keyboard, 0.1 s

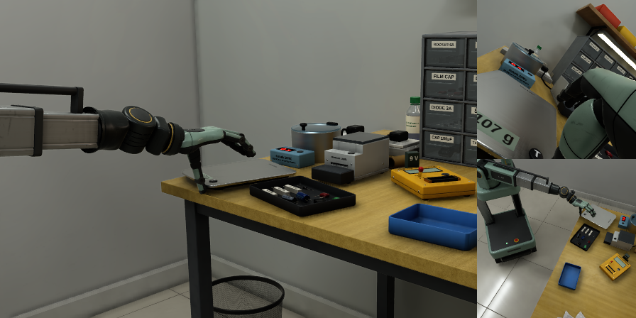R -40 319 1341, 47 84 27, 73 -54 41, 96, tips 15 -19 121, 21 106 124, 4 106 125, -13 107 122. Camera 364, -1 22 98, 100 4 0

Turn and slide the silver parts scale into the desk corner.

> d3 f1 thumb 0 1 0
